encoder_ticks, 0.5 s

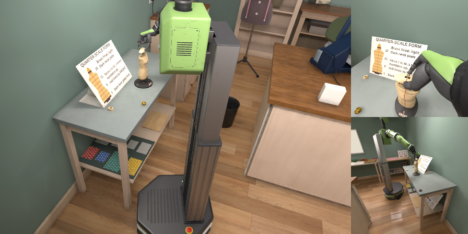R joints -44 73 34 65 109, 216 -675 1056, 23 46 -86, 93 -37 5, 15, tips 16 25 124, 15 65 125, 7 45 63, -10 43 56. Torso joints 902. Base. Camera 166 950 1811, -10 -76 -64, -100 8 6
1547,2884,2432,2785,3284,15,16,25,124,15,65,125,7,45,63,-10,43,56,902,0,0,2048

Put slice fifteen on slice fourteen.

1546,2877,2448,2754,3269,0,16,33,122,16,58,123,7,45,63,-10,43,56,900,0,0,2048
